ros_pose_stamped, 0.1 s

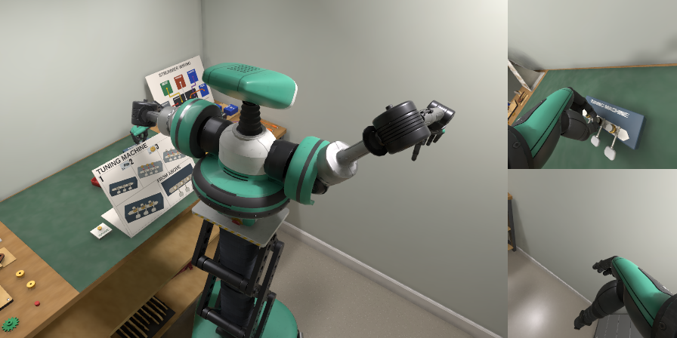R 390 -451 418, 0 0 -100, 100 0 0, 96, tips 15 -12 123, 21 106 124, 4 106 125, -13 107 122, -28 104 102. L 245 760 59, 0 0 -100, 70 -72 0, 0, tips 12 -38 124, 16 -59 125, 6 -45 63, -10 -42 56, -22 -41 51. Base. Camera -763 -430 1092, 69 37 -62, 50 -86 5
right_pose: {position: {x: 0.3902, y: -0.4509, z: 0.4178}, orientation: {x: -0.707, y: -0.707, z: 0.001, w: 0.001}}
right_gripper: {position: 0.0960}
right_thumb: {thumb_x: 0.0149, thumb_y: -0.0120, thumb_z: 0.1231}
right_index: {index_x: 0.0211, index_y: 0.1056, index_z: 0.1242}
right_middle: {middle_x: 0.0039, middle_y: 0.1063, middle_z: 0.1253}
right_ring: {ring_x: -0.0125, ring_y: 0.1067, ring_z: 0.1216}
right_little: {little_x: -0.0282, little_y: 0.1044, little_z: 0.1022}
left_pose: {position: {x: 0.2448, y: 0.7603, z: 0.0586}, orientation: {x: -0.926, y: -0.377, z: 0.002, w: 0.002}}
left_gripper: {position: 0.0000}
left_thumb: {thumb_x: 0.0116, thumb_y: -0.0375, thumb_z: 0.1238}
left_index: {index_x: 0.0164, index_y: -0.0589, index_z: 0.1249}
left_middle: {middle_x: 0.0063, middle_y: -0.0450, middle_z: 0.0628}
left_ring: {ring_x: -0.0099, ring_y: -0.0425, ring_z: 0.0559}
left_little: {little_x: -0.0218, little_y: -0.0415, little_z: 0.0506}
base: {forward: 0.0000, left: 0.0000, turn_left: 0.000}

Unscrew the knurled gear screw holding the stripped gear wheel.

right_pose: {position: {x: 0.3908, y: -0.4502, z: 0.4179}, orientation: {x: -0.707, y: -0.707, z: 0.001, w: 0.001}}
left_pose: {position: {x: 0.2455, y: 0.7606, z: 0.0572}, orientation: {x: -0.863, y: -0.506, z: 0.002, w: 0.002}}
left_gripper: {position: 0.0002}
left_thumb: {thumb_x: 0.0191, thumb_y: -0.0544, thumb_z: 0.1178}
left_index: {index_x: 0.0184, index_y: -0.0446, index_z: 0.1198}
left_ring: {ring_x: -0.0107, ring_y: -0.0432, ring_z: 0.0560}
left_little: {little_x: -0.0215, little_y: -0.0415, little_z: 0.0506}
base: {forward: 0.0001, left: 0.0001, turn_left: 0.000}
